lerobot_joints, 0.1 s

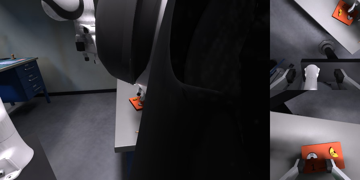R joints 29 53 12 63 19 77 62, 597 140 62, -42 26 -87, 51 86 0, 41. L joints 3 -28 2 143 1 65 4, 456 324 245, 0 0 -100, 0 -100 0, 80. Camera 168 -242 366, 65 63 -43, 69 -72 -2
{"right_j1.pos": 28.9, "right_j2.pos": 52.7, "right_j3.pos": 12.0, "right_j4.pos": 63.2, "right_j5.pos": 18.5, "right_j6.pos": 76.9, "right_j7.pos": 62.0, "right_grip.pos": 52, "left_j1.pos": 2.7, "left_j2.pos": -27.6, "left_j3.pos": 2.2, "left_j4.pos": 142.8, "left_j5.pos": 1.1, "left_j6.pos": 64.7, "left_j7.pos": 4.2, "left_grip.pos": 100}

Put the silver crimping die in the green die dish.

{"right_j1.pos": 28.8, "right_j2.pos": 54.8, "right_j3.pos": 12.3, "right_j4.pos": 59.4, "right_j5.pos": 16.5, "right_j6.pos": 81.5, "right_j7.pos": 57.7, "right_grip.pos": 52, "left_j1.pos": 2.7, "left_j2.pos": -27.5, "left_j3.pos": 2.2, "left_j4.pos": 142.8, "left_j5.pos": 1.1, "left_j6.pos": 64.7, "left_j7.pos": 4.1, "left_grip.pos": 100}
